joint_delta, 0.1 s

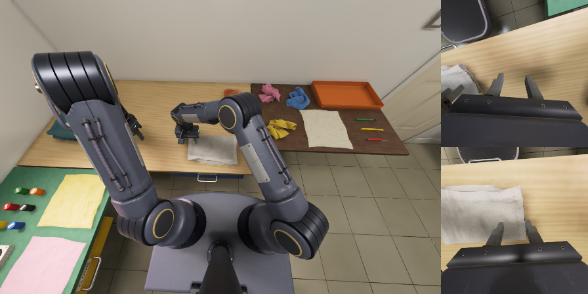R joints -40 76 4 63 -22 57 54, 455 187 852, 0 0 -100, -4 100 0, 47. L joints -11 35 -56 97 17 49 -65, 421 430 942, 0 0 -100, 33 94 0, 46. Torso joints 548. Base. Head 3 60. Camera 40 5 1545, 49 2 -87, 5 -100 0

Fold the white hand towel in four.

R495524500477497499494500 B500500500 E501500
